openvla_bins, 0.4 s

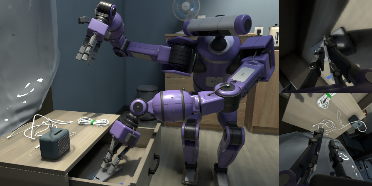R -235 -154 988, -35 92 -20, 27 -11 -96, 21. L -123 272 863, -50 86 -9, 71 46 53, 6. Camera 894, 0 -97 -23

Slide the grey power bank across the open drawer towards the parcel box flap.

94 153 118 117 186 121 42 136 130 136 132 118 121 15
